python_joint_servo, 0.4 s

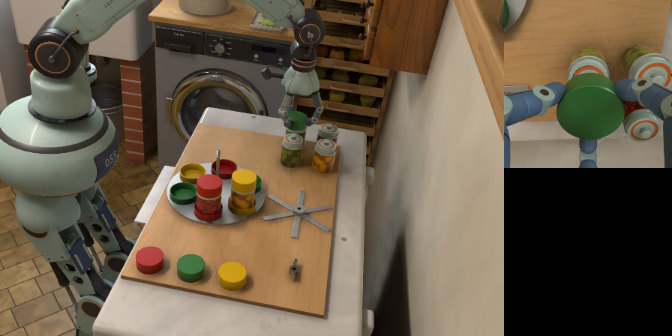R joints -11 38 81 -1 57 -46, 570 115 155, 0 1 -100, 53 85 1, 51, tips 0 -31 145, 30 18 146, -30 17 146. Torso joints 314. Base. Camera 632 -1138 885, -11 80 -59, 98 18 8
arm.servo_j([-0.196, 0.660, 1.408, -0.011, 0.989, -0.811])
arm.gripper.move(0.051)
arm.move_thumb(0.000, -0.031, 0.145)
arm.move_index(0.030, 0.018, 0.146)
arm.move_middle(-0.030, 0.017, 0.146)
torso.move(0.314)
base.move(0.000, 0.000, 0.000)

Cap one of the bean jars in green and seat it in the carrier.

arm.servo_j([-0.193, 0.711, 1.432, -0.012, 0.913, -0.814])
arm.gripper.move(0.036)
arm.move_thumb(0.000, 0.003, 0.127)
arm.move_index(-0.015, -0.007, 0.114)
arm.move_middle(0.015, -0.007, 0.115)
